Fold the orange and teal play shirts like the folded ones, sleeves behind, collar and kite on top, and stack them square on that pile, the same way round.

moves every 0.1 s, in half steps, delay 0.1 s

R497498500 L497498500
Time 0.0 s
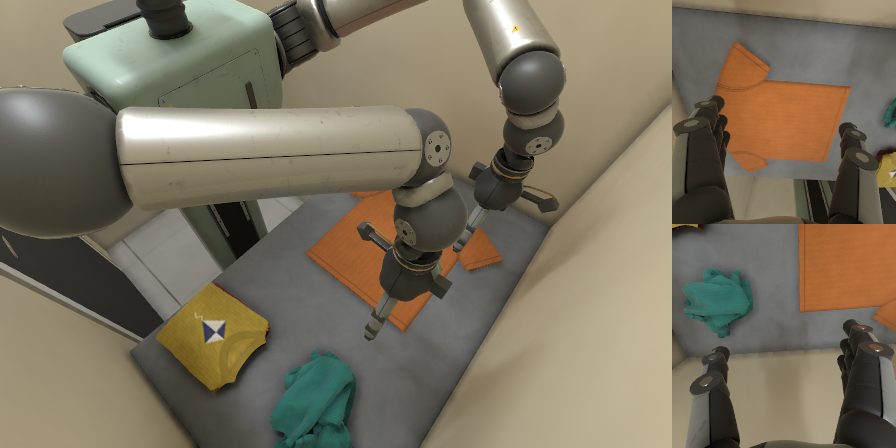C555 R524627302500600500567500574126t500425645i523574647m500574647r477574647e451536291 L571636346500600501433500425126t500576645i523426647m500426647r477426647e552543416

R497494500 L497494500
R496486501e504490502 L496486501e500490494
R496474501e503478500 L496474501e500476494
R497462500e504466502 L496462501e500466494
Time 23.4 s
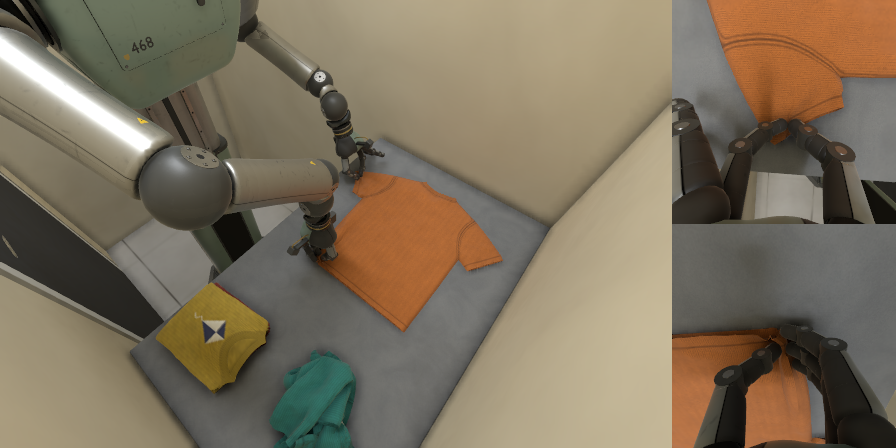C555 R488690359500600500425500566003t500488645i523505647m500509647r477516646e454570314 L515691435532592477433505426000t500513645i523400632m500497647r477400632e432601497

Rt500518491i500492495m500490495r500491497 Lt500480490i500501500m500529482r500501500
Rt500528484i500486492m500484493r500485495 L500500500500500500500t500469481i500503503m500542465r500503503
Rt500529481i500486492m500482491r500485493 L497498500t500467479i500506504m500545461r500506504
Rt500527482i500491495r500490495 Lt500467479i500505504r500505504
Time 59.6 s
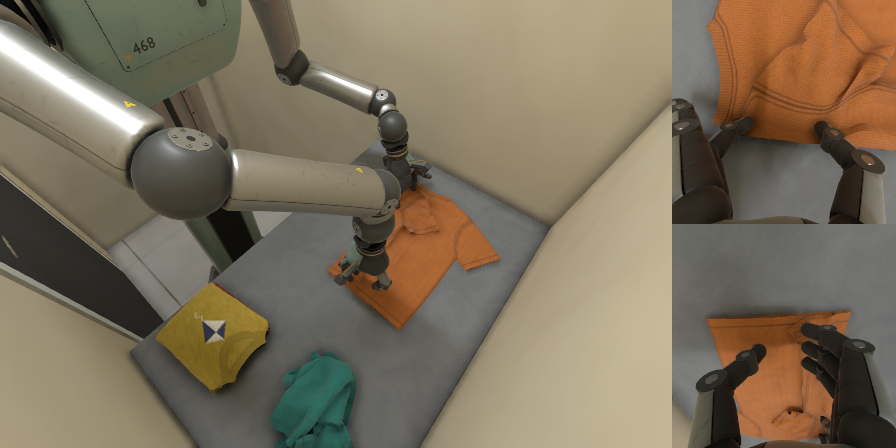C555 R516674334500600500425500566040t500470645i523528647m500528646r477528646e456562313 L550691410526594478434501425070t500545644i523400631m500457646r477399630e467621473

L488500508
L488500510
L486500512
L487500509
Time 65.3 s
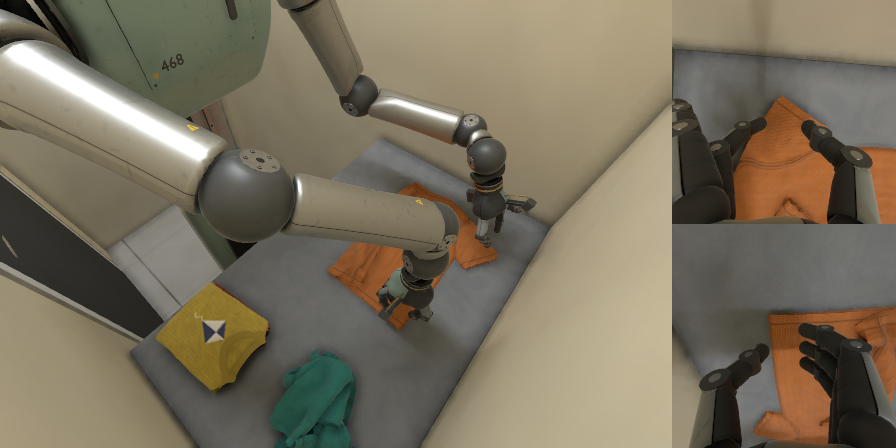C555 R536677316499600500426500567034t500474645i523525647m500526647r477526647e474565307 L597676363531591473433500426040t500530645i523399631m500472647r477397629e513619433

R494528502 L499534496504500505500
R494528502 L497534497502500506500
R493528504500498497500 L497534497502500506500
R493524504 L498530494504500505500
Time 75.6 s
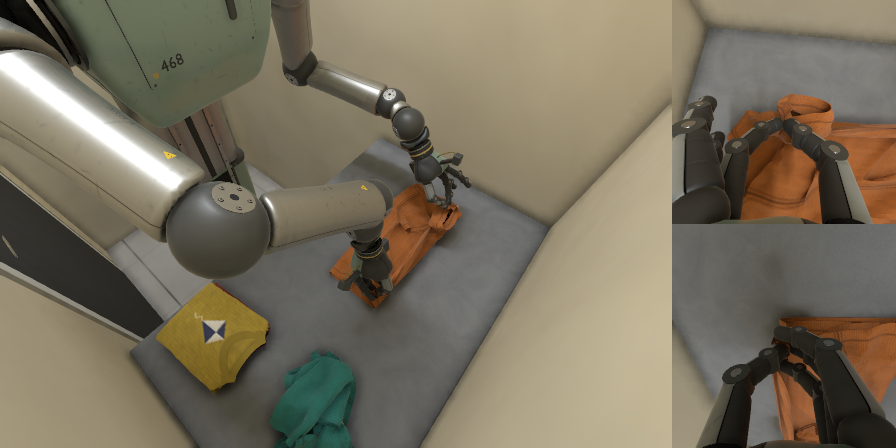C555 R522680329520596482428527564000t500496645i523498644m500513648r477498644e468567297 L570670387550575456434500425000t500508646i523419644m500492648r477420645e472618468

R481508514493500492500 L470528526493500492500
R482506516493500492500 L471526525495500494500
R485506513495500494500 L476524524495500494500
R485508513495500494500 L477524522495500494500
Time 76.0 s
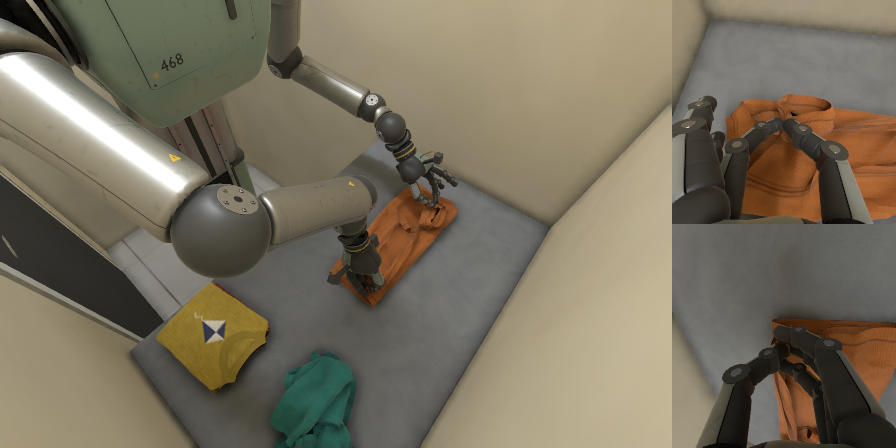C555 R519682332525594477430534563000t500496645i523498644m500513648r477498644e468569298 L564676393554570453434500425000t500508646i523419644m500492648r477420645e462614471

R485510510495500494500 L477522520496500495500
R487508509496500495500 L477522517497500497500
R488508508496500495500 L482522516496500495500
R488508508496500495500 L483520514496500495500
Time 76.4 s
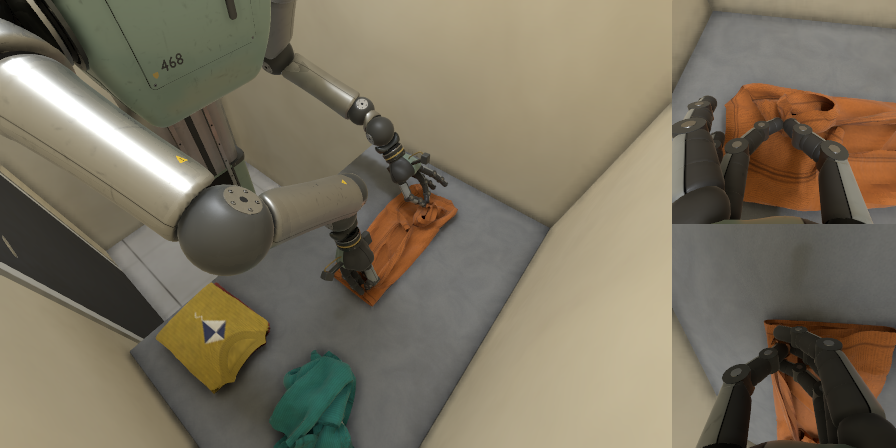C555 R516684334529592473431539561000t500496645i523498644m500513648r477498644e468572300 L559681397556567450434500425000t500508646i523419644m500492648r477420645e457612473

R490506506496500495500e494516502 L486514512
R494502502 L491506505
hold
hold
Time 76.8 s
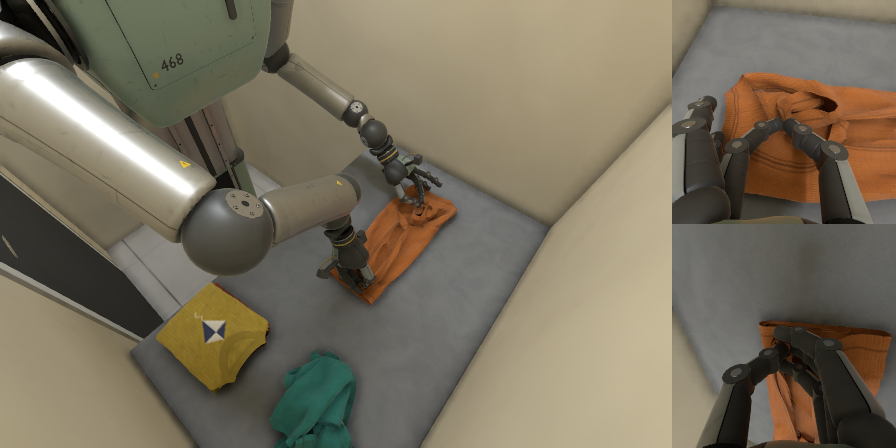C555 R515686335531590471432543560000t500496645i523498644m500513648r477498644e467575301 L557684400557564449434500425000t500508646i523419644m500492648r477420645e454612473

hold
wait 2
R498498501
hold
hold
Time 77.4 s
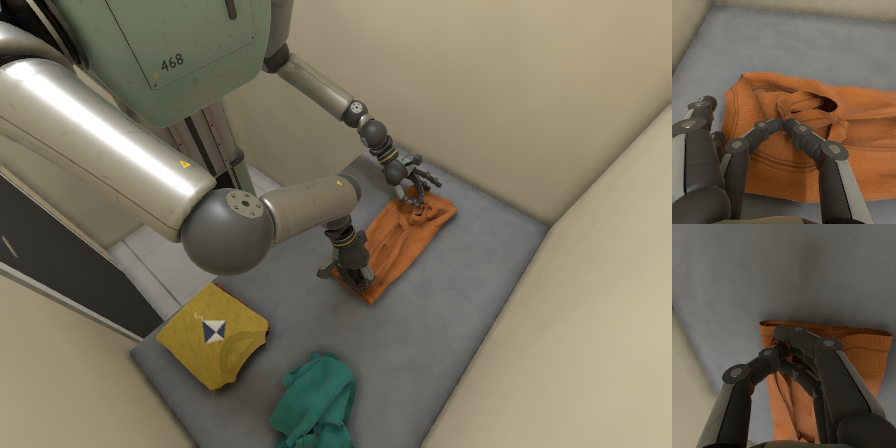C555 R515686336531590471432543560000t500496645i523498644m500513648r477498644e467575301 L557685400557565449434500425000t500508646i523419644m500492648r477420645e454612473

R497500500
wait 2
R497498500505500506500 L494498502501500502500
R497500500512500511500 L490500506504500505500
R499500498515500514500 L488500508505500506500
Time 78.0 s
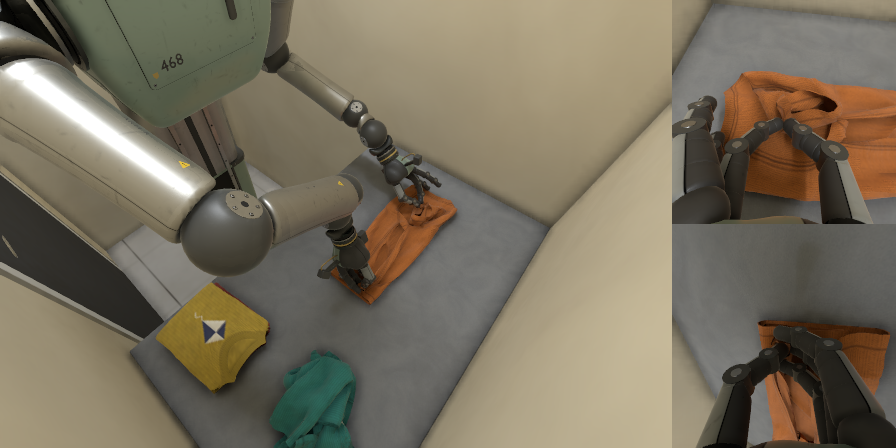C555 R515686336528592474431539561000t500496644i523498644m500513648r477498644e467575301 L556685400556566450434500425000t500508646i523419644m500492648r477420645e454612473

R497500500515500514500 L487500509508500506500
R497500500516500515500 L487500509508500506500
R497500500514500517500 L487502509507500508500
R497500500513500515500 L487502509507500508500
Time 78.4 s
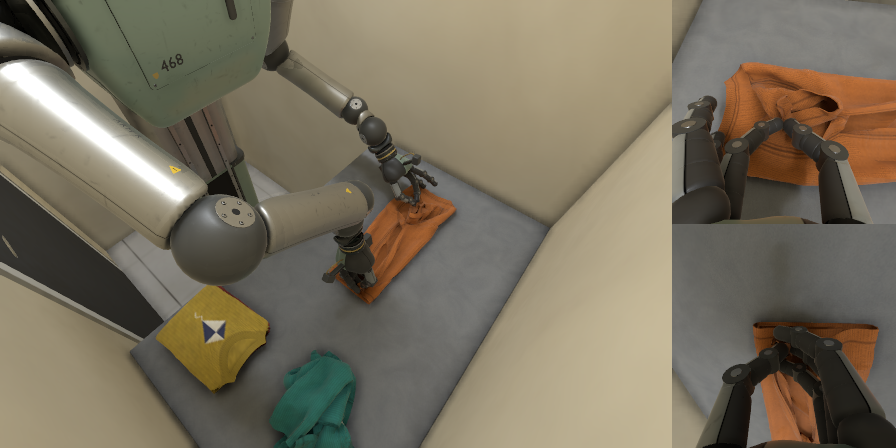C555 R514687336518597484428524565000t500496644i523498644m500513648r477498644e466573298 L554685402553571453434500425000t500508646i523419644m500492648r477420645e454611474

R496500501512498514500 L490500506505500506500
L493498504
hold
hold
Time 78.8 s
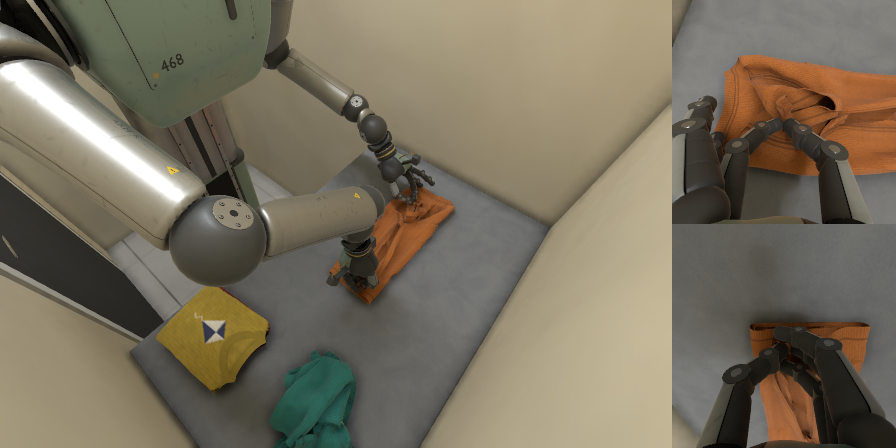C555 R514687336510599491426514565000t500496644i523498644m500513648r477498644e466573298 L552686403550574455434500425000t500508646i523419644m500492648r477420645e454610475

hold
R496500501505502503500t500509495i500502500m500488495r500501500 L497498500501502502500t500494497i500498499m500510495r500497498
R496500501508502506500t500497498i500511502m500497497r500511502 L496498501503502503500t500503498i500490494m500500497r500489493
R496498501508500509500t500484500i500519502m500507498r500519502 L497498503503500503500t500513499i500484490m500489498r500485491
R494498502508500509500t500480501i500522503m500510499r500522502 L496498501503500503500t500516499i500484489m500485499r500483489
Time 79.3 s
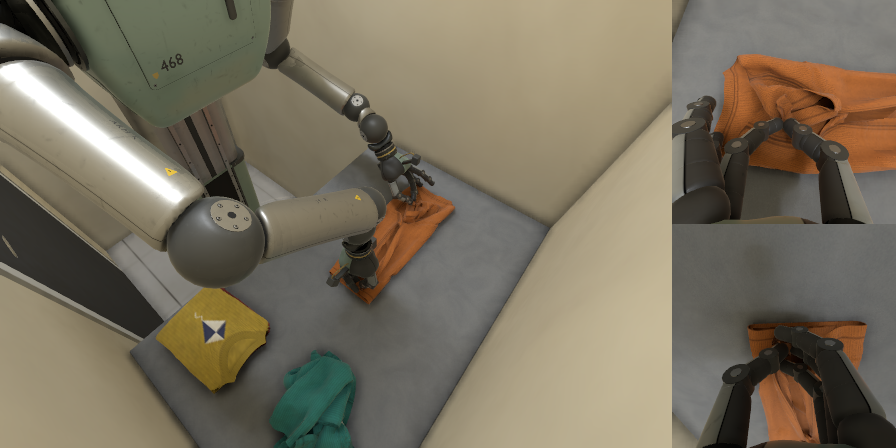C555 R514687336508599494426510567000t500496644i523501644m500513648r477500645e466573297 L552686403549575456433500426000t500509645i523417643m500492647r477417643e455610476

R494498505508500509500t500480501m500511499 L497498500504500502500t500514501i500486490r500486490
R491498505508500509500t500489501m500506500 L497498500504500502500r500491493
R493498504508500509500i500504500r500504500 L496498501503500503500t500504500
R493500504509500508500 L496498501503500503500
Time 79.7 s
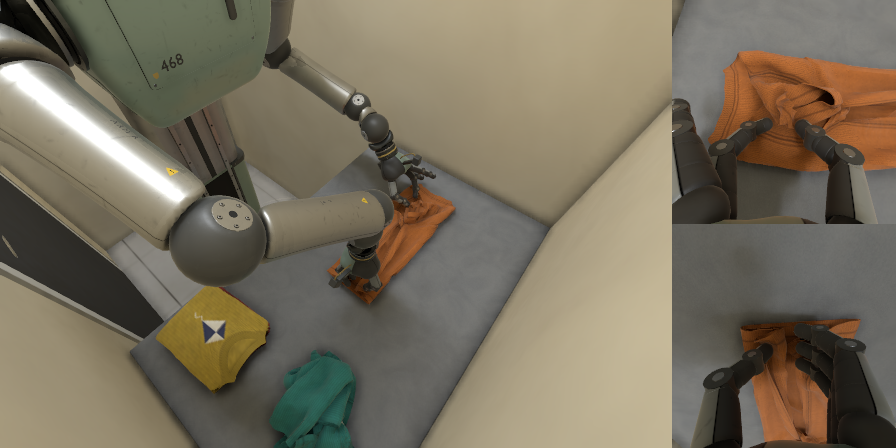C555 R513687337501600500425501567028t500477645i523521647m500522646r477521646e466573298 L552686404548577458433500426027t500523645i523398630m500478646r477399631e455610476

R492498507508500506500 L497496500503500503500
R490498506505500506500 L497496500503500503500
R488498508505500506500 L496496501503500503500
R487498509505500506500 L496498501503500503500
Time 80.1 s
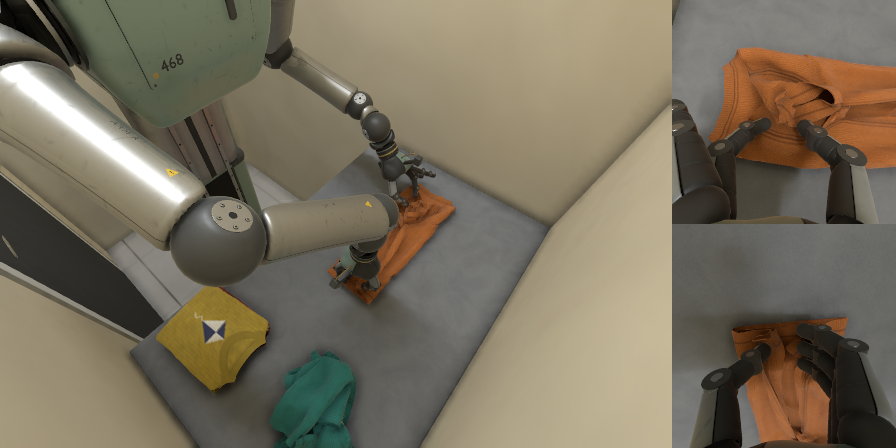C555 R511687339495600505426493567029t500476645i523523647m500523646r477522646e466574298 L552686404546579459433500426029t500524645i523397629m500477646r477397629e456610476

R487498509505500506500 L496498501503500503500
R488498510505500506500 L496496501503500503500
R488498510505500506500 L496494501503500503500
R487498509504500505500 L497496503504500505500
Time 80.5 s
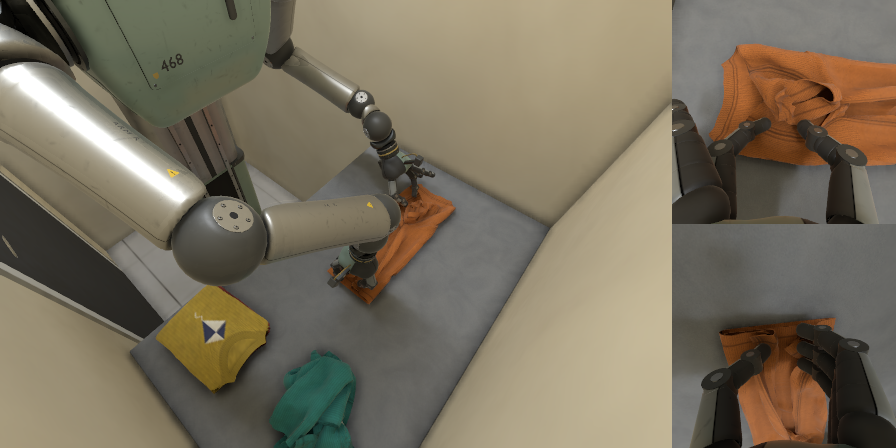C555 R509687341491599509426487566029t500476645i523523647m500523646r477523646e466574299 L551685404544581461433500426029t500524645i523397629m500477646r477397629e457610476

R488496505 L497496500
R491494505 L499494498501500502500
R491490505497500497500 L500490497501500502500
R491486505495500494500 L505486493
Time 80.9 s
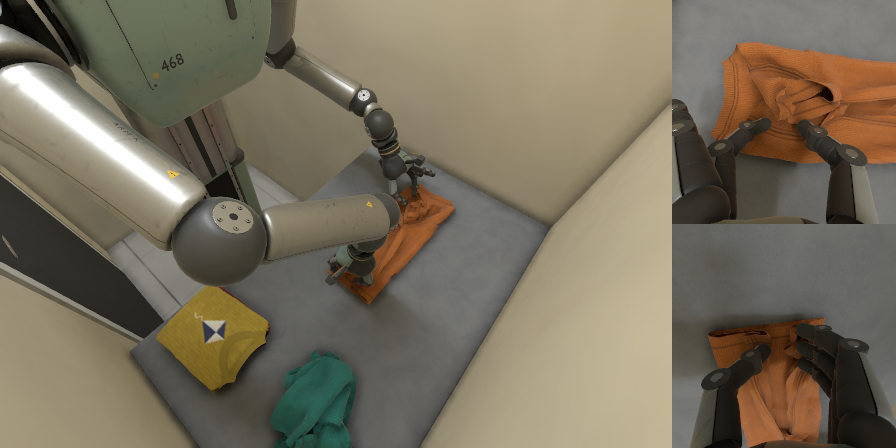C555 R507686342489599511426484566029t500476645i523523647m500523646r477522646e466575298 L551685404542583462433500425030t500524645i523397629m500477646r477397629e459611476

R491480505493500492500 L509480489
R493474504493500492500 L514476485501500502500
R493468504492500491500 L517474483
R495466504492500491500 L518472482e531508497
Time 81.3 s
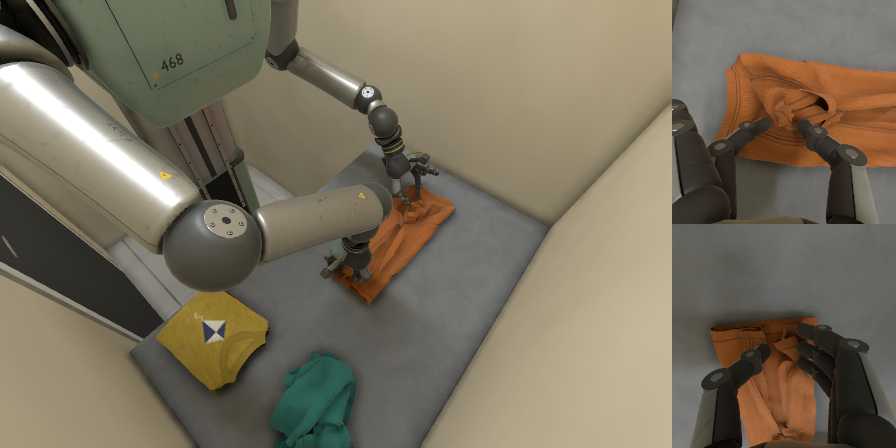C555 R506682343493600506426491567029t500476645i523523647m500523646r477523646e465573296 L553681402541583463433500426030t500524645i523397629m500477646r477397629e462612476

R495464504493500492500 L520468480
R494466502495500494500e503478492 L518470482
R496478501496500495500e505482496 L511480488503500500500
L503490495
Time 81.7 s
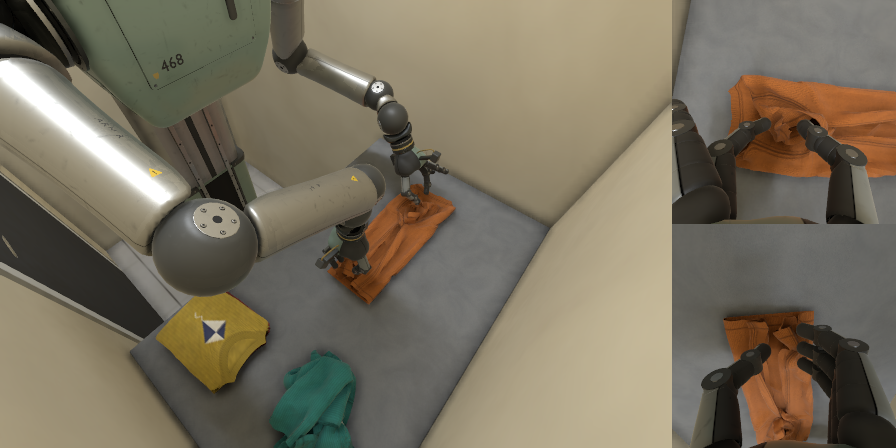C555 R505675344499600501426499567029t500476645i523523647m500523646r477523646e465568293 L558675398541584463433500425030t500524645i523397629m500477646r477397629e468614474

R497498500 L499498498500500500500
hold
hold
L506504492501500502500t500499500m500501500
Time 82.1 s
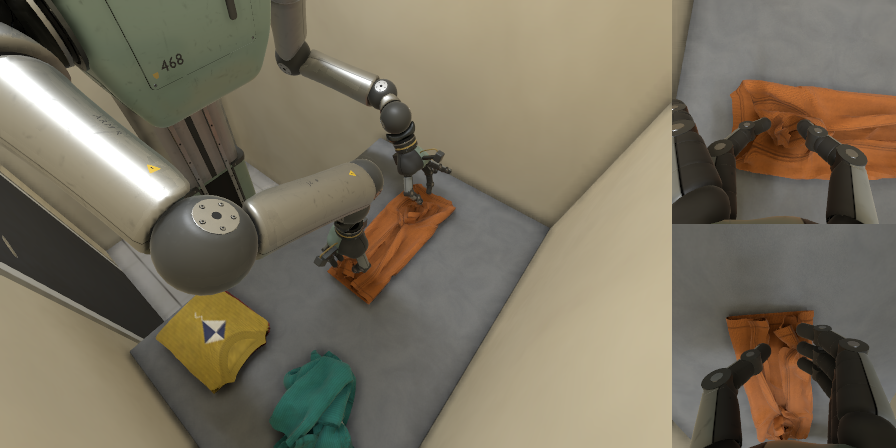C555 R505674344500600500426500567029t500476645i523523647m500523646r477523646e465567293 L559675397541584464433500426030t500524645i523397629m500477646r477397629e469614474

L514510483504500505500t500496500m500504500
L517512480505500506500
L516514481505500506500t500496500m500504500
L511514482505500506500t500496500m500504500
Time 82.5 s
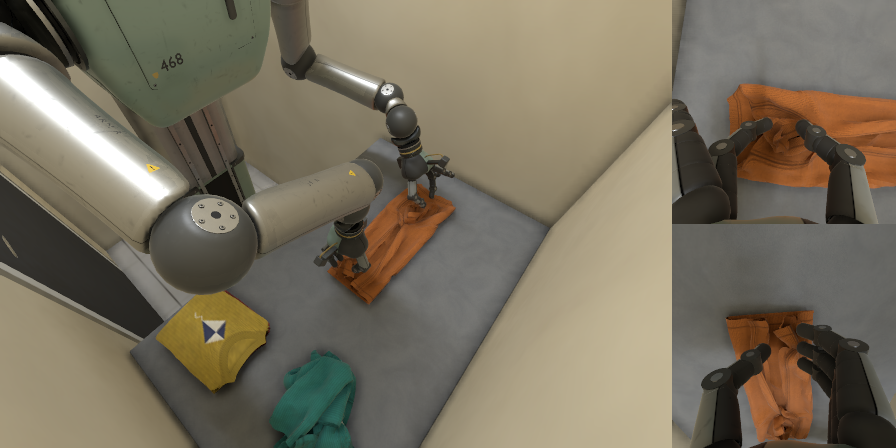C555 R505674344500600500426500567029t500476645i523523647m500523646r477523646e465567293 L562677395538586466433500425025t500522645i523397629m500480646r477397629e474616470

L505514488505500506500t500497499m500505499r500501501
L502514493504500505500t500499500m500501500r500501500
L499516496504500505500m500501500
L497518497t500495499i500502501m500507498r500501501
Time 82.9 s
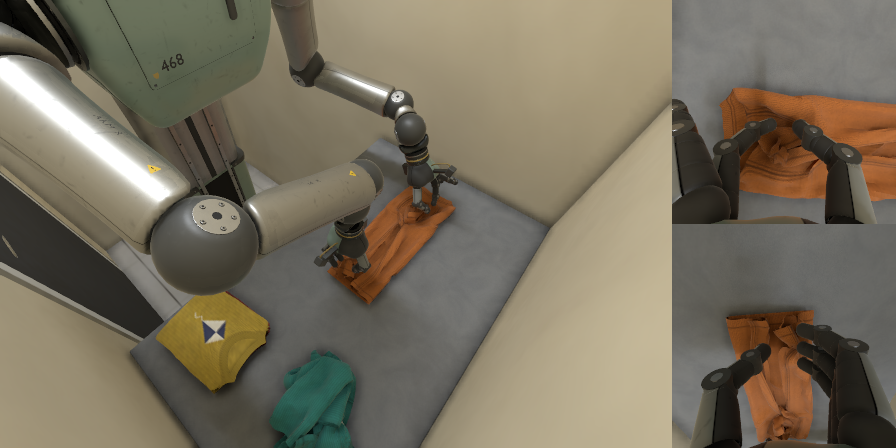C555 R505674344500600500426500567029t500476645i523523647m500523646r477523646e465567293 L564680392534589469433500426017t500519644i523397629m500484646r477398630e479618466

L496520498503500503500t500500501i500500499m500500501r500497497
L496518501t500498500i500500499m500503500r500496497
L496516501501500502500t500501501i500498498m500497501r500496496
L493512504i500498498r500497497
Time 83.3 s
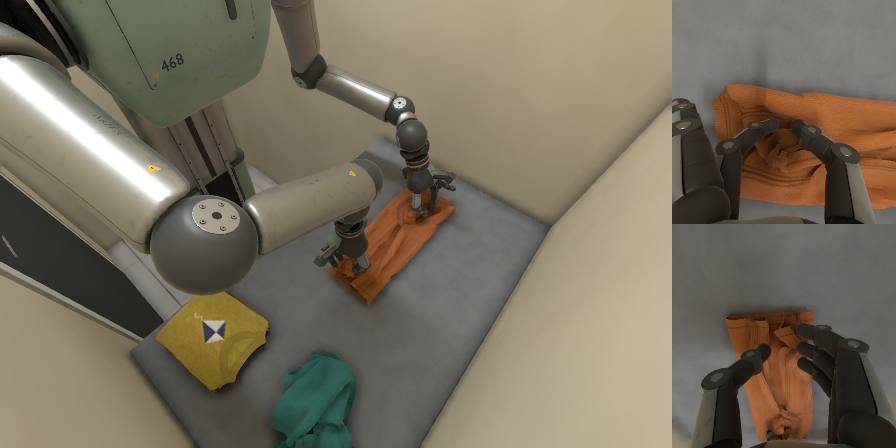C555 R505674344500600500426500567029t500476645i523523647m500523646r477523646e465567293 L564685392532590471433500425014t500518645i523401633m500486646r477400632e480619465

L488506508501500502500
L477502517
L470500523i500498498e481488524
L470500523e481488527
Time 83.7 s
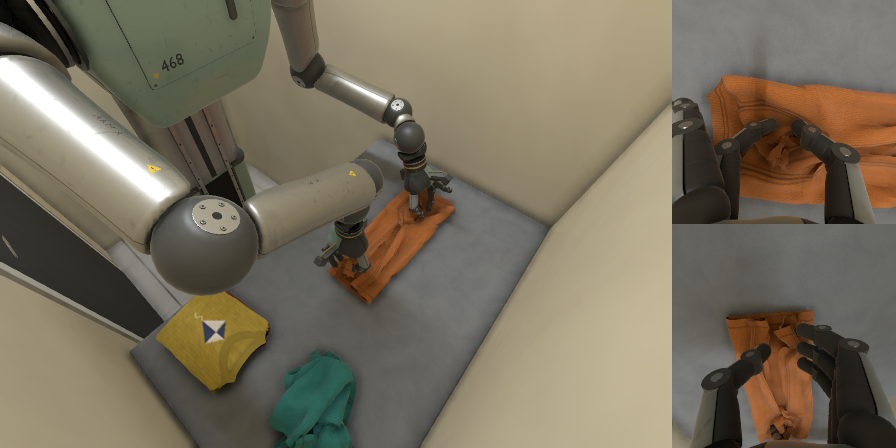C555 R505674344500600500426500567029t500476645i523523647m500523646r477523646e465567293 L561687394531591471433499426016t500518645i523403634m500484646r477397629e478619466

L473498521
L477500520
L479500518
L479500518
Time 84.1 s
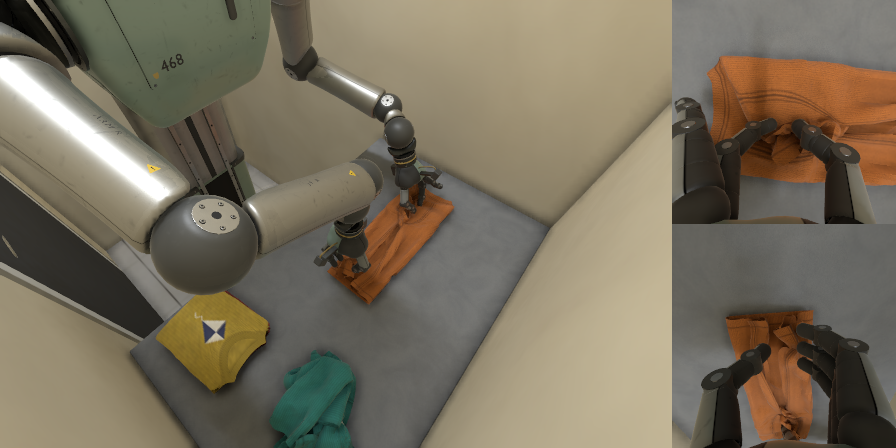C555 R505674344500600500426500567029t500476645i523523647m500523646r477523646e465567293 L556687398531591471433499426016t500518645i523404635m500484646r477397629e473616471

L477498517
L479498515
L481500514
L481500514
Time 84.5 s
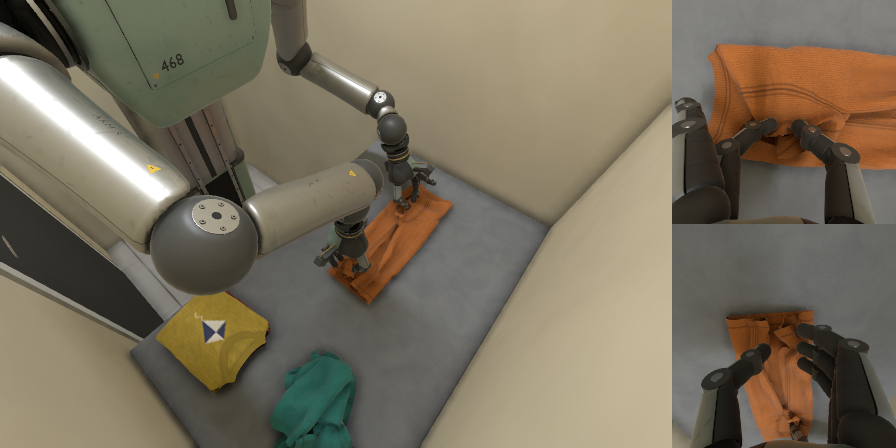C555 R505674344500600500426500567029t500476645i523523647m500523646r477523646e465567293 L552687402531591471433499426016t500518645i523405635m500484646r477397629e469614474

L482498513
L482498513
L484496512
L485492510e493490514
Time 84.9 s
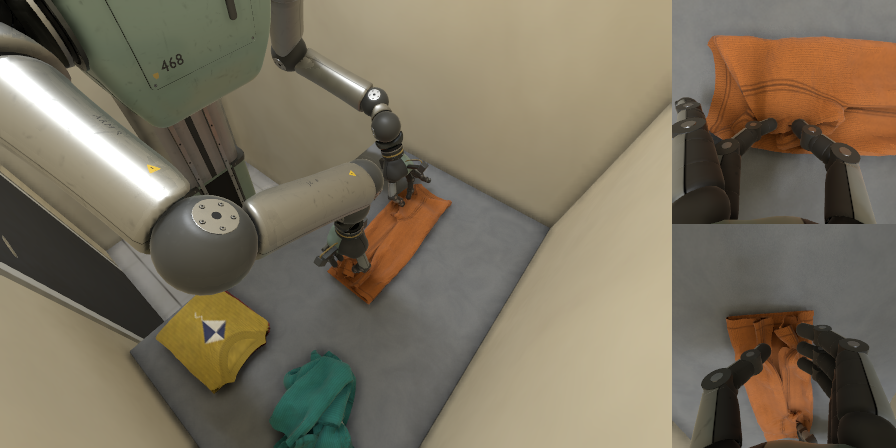C555 R505674344500600500426500567029t500476645i523523647m500523646r477523646e465567293 L548687405531591471433499426016t500518645i523405635m500484646r477397629e466612476

L485486507
L483480504
L483478504
L489484502
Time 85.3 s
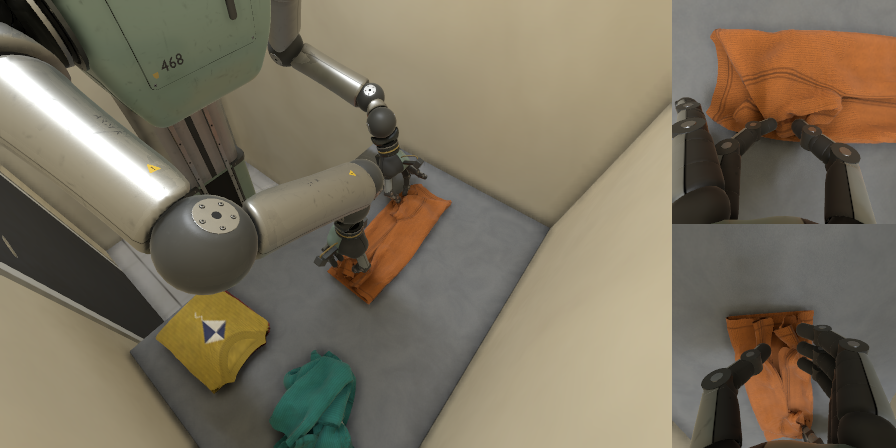C555 R505674344500600500426500567029t500476645i523523647m500523646r477523646e465567293 L545685407531591471433499426016t500518645i523405635m500484646r477397629e463610479

hold
hold
hold
R501496492500492500500t500497500i500503500m500503500r500503500 L493492495500502497500t500503500m500496500
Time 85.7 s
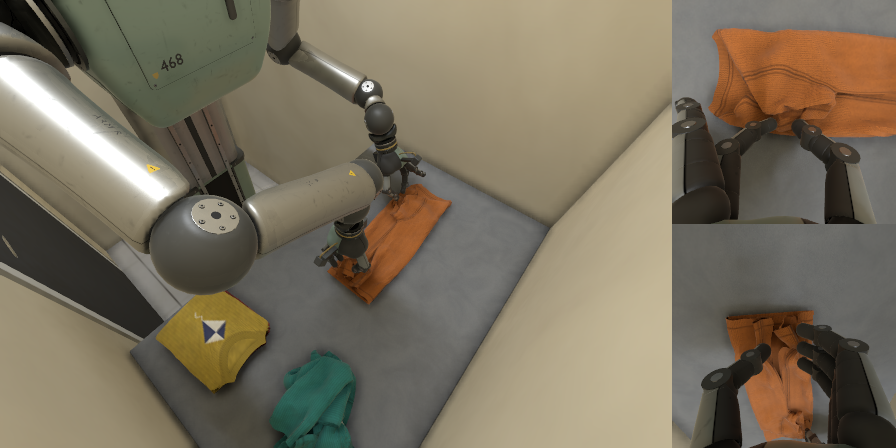C555 R505674344500600500426500567029t500476645i523523647m500523646r477523646e465567293 L544683407531591471433499426016t500518645i523405635m500484646r477397629e462609480

R504494486500482500500 L487484488497504497500t500507500m500493500
R506492482500478500500 L481482484497506497500t500510500m500490500
R507494481500476500500 L482482482497506497500t500509500m500491500
R509494479500474500500 L480482480497508497500
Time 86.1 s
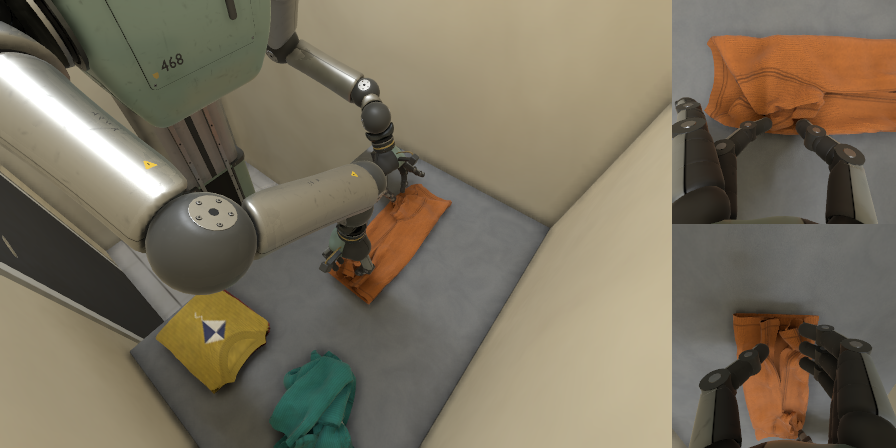C555 R506673341500600500418500557034t500473645i523525647m500525647r477525646e466565292 L542680405532590469431500428030t500525645i523405635m500477646r477397629e461609480

R509494479500472500500 L478480477497508497500t500504500
R507494478500470500500 L476482476497508497500m500498500
R509494479502470499500 L472482474497508497500
R510496481502468499500 L471484472496508495500
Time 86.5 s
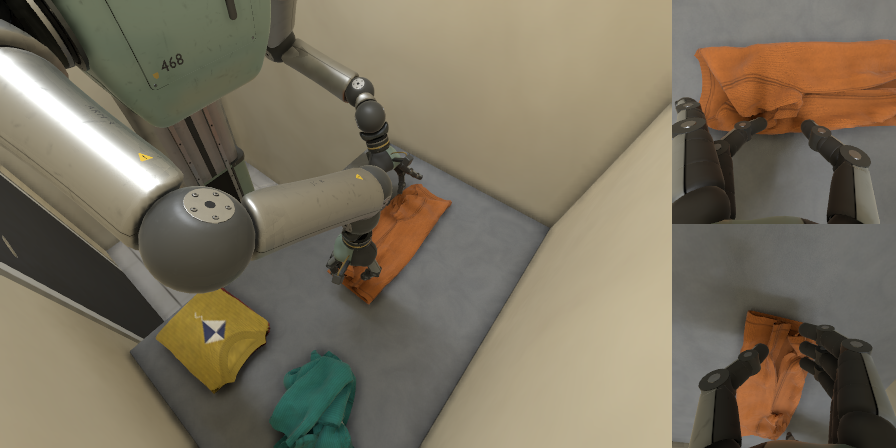C555 R509672337499600500407499538035t500473645i523526647m500526647r477525646e466562291 L537677400532588466427500432039t500529645i523405635m500472646r477397629e459608480

R510496481499468498500 L470484468496508495500
R510496484499468498500 L468488466496508495500e489498499
R510498484500466500500 L466490466495510497500e489496499
R508498485500464500500 L464492465495510497500e484498493
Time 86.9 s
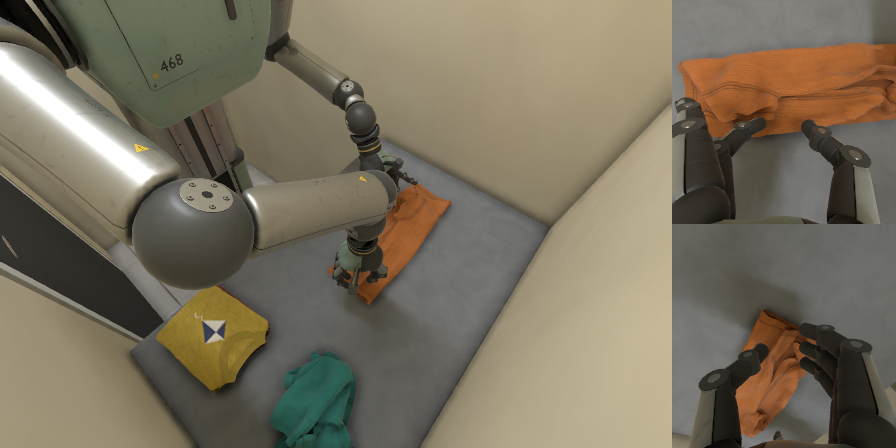C555 R512672333500600500401500514035t500473645i523526647m500526647r477525646e467559291 L531674392532586461423500437040t500530645i523405635m500472646r477397629e455607480

R508498488500464500500 L466494463496510495500e482502489
R508500491500464500500 L463498460500510497500e491508487
R508500491500464500500 L462498459503512500500e500512484
R509500492502466499500 L462500456504514502500
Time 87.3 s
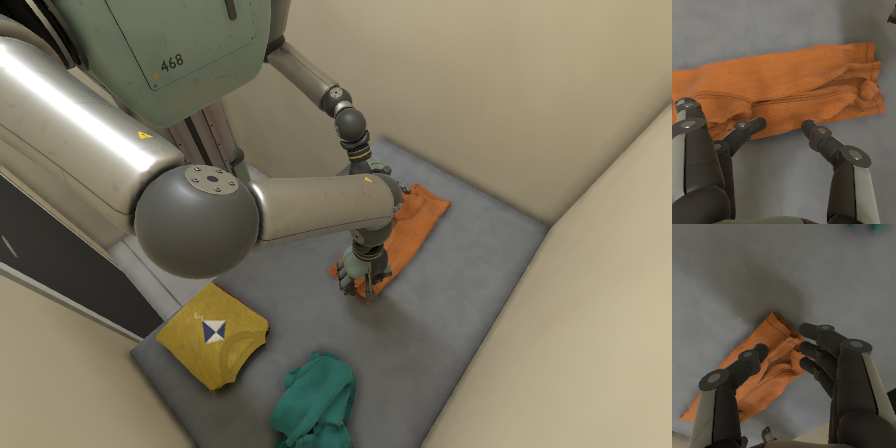C555 R514672330500600500401500486035t500473645i523526647m500526647r477525646e468556292 L524673384530585457418501443040t500530645i523405635m500472646r477397629e452607478

R509504492500466500500 L462502453503514503500
R509506495500466500500 L460502453501514502500
R509506498500468500500e500510506 L461502455503514500500
R507508499502468499500 L460504453504514502500
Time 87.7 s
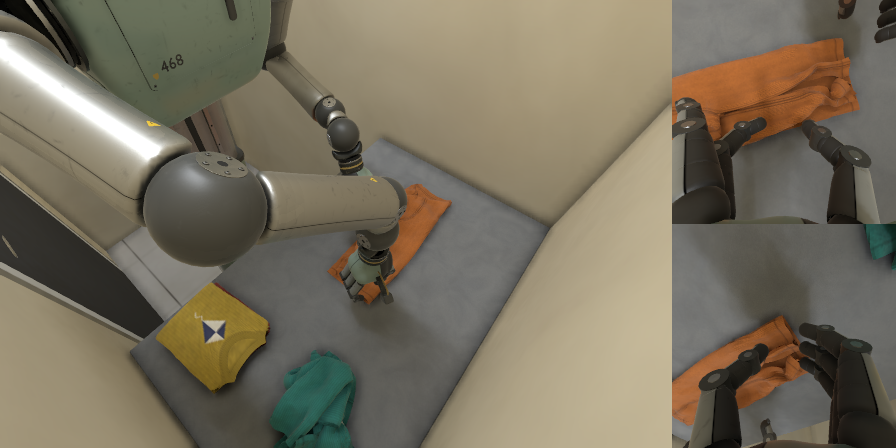C555 R517673329500600500408500461035t500473645i523526647m500526647r477525646e470554294 L516674374524587456412501452040t500530645i523405635m500472646r477397629e452610474

R504510499500470500500 L461506452504512502500
R507508499499470498500 L461508452503512500500
R508508501500472500500 L462508453503512500500
R507510502500474500500 L463508458501510502500e523518478
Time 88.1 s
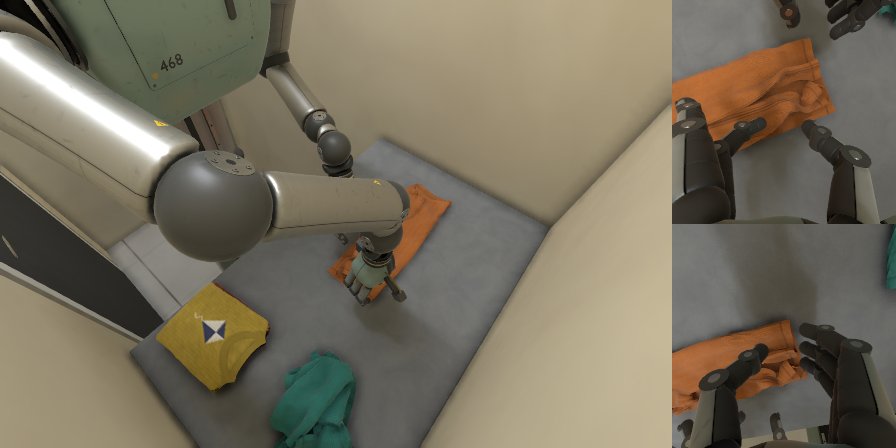C555 R519675329500600500419500441035t500473645i523526647m500526647r477525646e471556296 L508676364520588457408501461040t500530645i523405635m500472646r477397629e454614469

R505510503500474500500e505510512 L468508459501510502500
R505508503502476499500e498516504 L469508461503510500500
R503506503502482499500e501514504 L473508465503508500500
R498504501499490498500 L480506480501504502500
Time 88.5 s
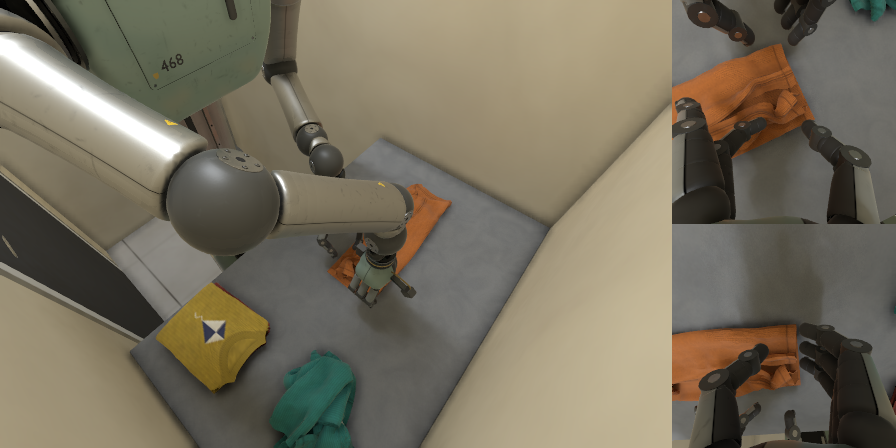C555 R520678329500600501431500428035t500473645i523526647m500526647r477525646e472557299 L501677355516589457405501468040t500530645i523405635m500472646r477397629e459617465

hold
hold
R498498501500500500500 L498498501
hold
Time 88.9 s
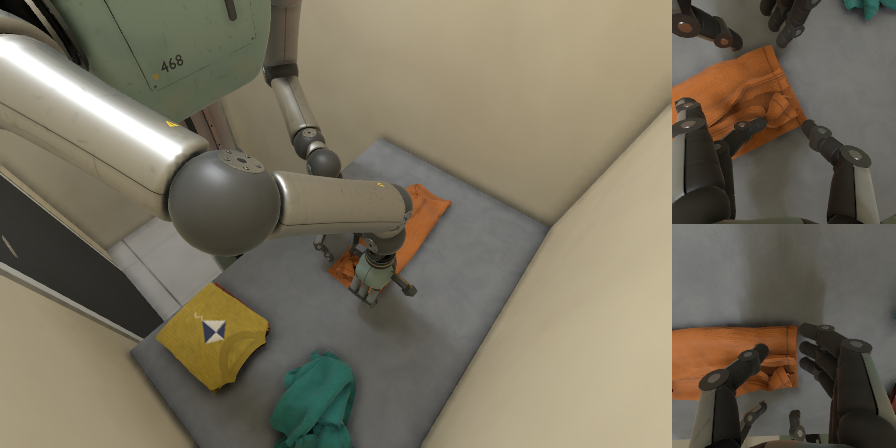C555 R520678329500600500433500426035t500473645i523526647m500526647r477525646e472558299 L500678353515589457405500468040t500530645i523405635m500472646r477397629e460619463

hold
R498506501 L496506498503498500500
R498514504e497524505 L495516497505494503500
R498520507e495532507 L496522498508490503500
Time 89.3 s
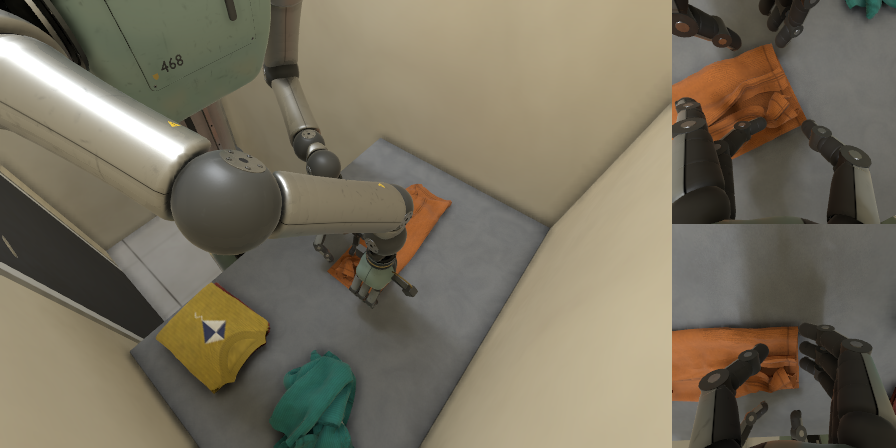C555 R521679330500600500433500426035t500473645i523526647m500526647r477525646e472558299 L499679353515590458405500467040t500530645i523405635m500472646r477397629e461619462

R500524506e495532510 L495524497508490503500
R501526507500498500500e496530514 L493528498508490503500
R499524508e496528514 L493526498507490505500
R498520507e496526511 L493522498508490503500
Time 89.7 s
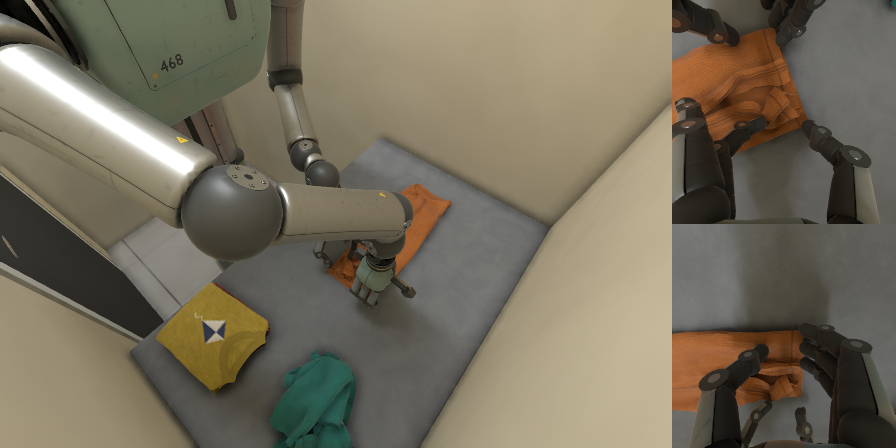C555 R521685331499600500434500425035t500473645i523526647m500526647r477525646e471565301 L499685353515592465408499460040t500530645i523405635m500472646r477397629e464621459

R498516504e497522508 L495516497507492502500
R498510504 L497510500504496502500
hold
R498498501
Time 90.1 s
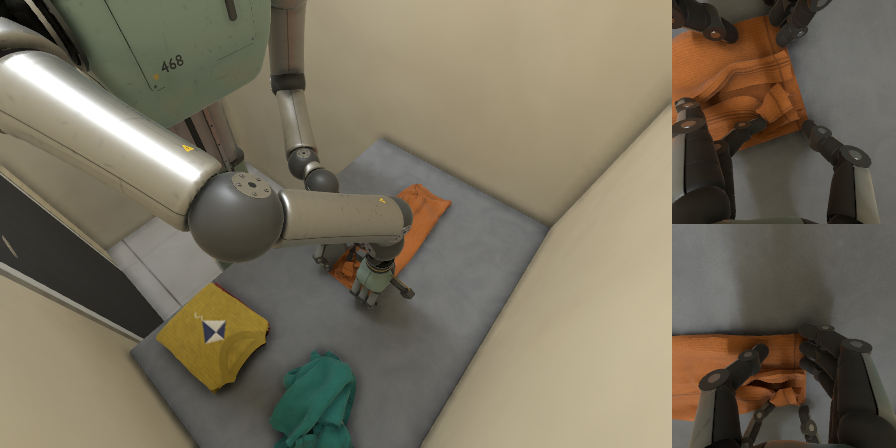C555 R521688332499600500434500425035t500473645i523526647m500526647r477525646e471570303 L498689353514594469410499456040t500530645i523405635m500472646r477397629e466622455

L497498500
hold
R497500500 L499500498
R497502500 L499502498
R497504500 L497504500
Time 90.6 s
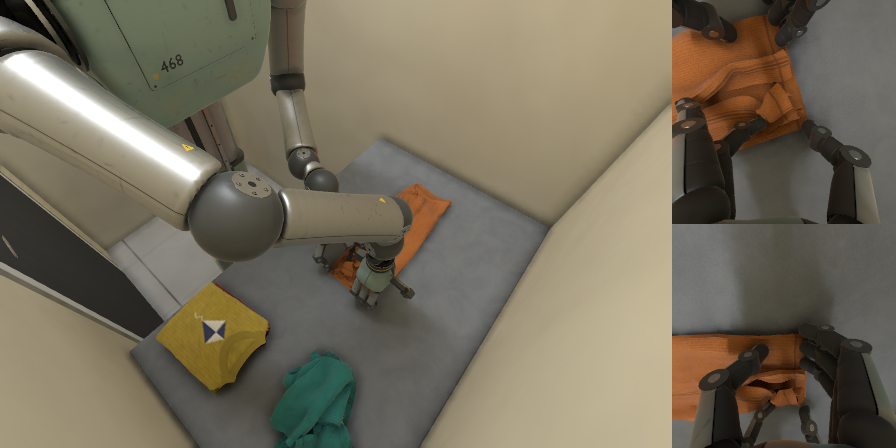C555 R521688332500600500434500425035t500473645i523526647m500526647r477525646e471570303 L498689353514594469410499456040t500530645i523405635m500472646r477397629e465622455

R498504501 L498506501
R498504501 L498506501
R497504500 L497506500
R497506500 L497506500
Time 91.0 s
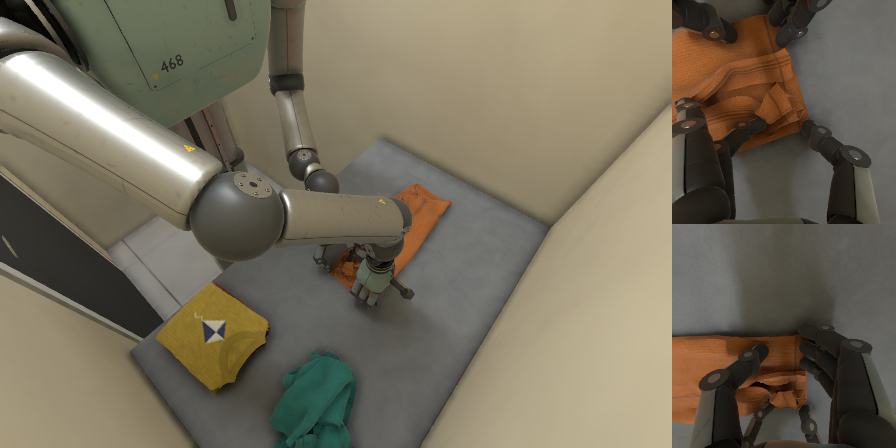C555 R521689332500600500434500425035t500473645i523526647m500525646r477526646e471570304 L498690352514594469410499456040t500530645i523405635m500472646r477397629e465622455

L497506500
hold
Lm500500501
hold
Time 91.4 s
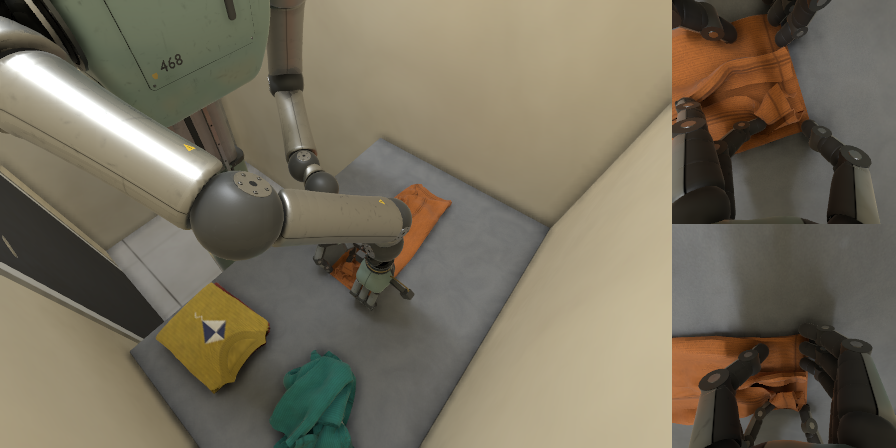C555 R521689332500600500434500425034t500473645i523526647m500525646r477526646e471571304 L498691352515594469410500456040t500530645i523405635m500472646r477397629e465622455

Rm500500501r500500501
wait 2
Rt500503500i500496500m500497500r500497500 L498506501t500496500i500493494m500503501
R498504501t500505500i500495500m500495500r500494500 Lt500494500m500504501
R500504503i500495500m500495500 L500504503m500504501
R501504504t500505500i500495500m500495500r500495500 Lt500494500m500504501
